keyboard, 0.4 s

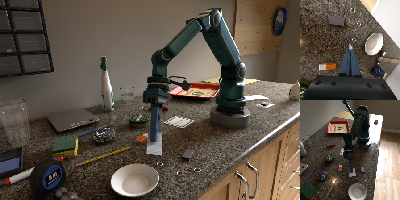R 2 258 492, -12 93 -35, -42 -37 -83, 2. Camera 315, -1 28 96, 100 4 0

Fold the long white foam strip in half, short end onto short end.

> a17 f2 s18 k6 q9 j4 x2
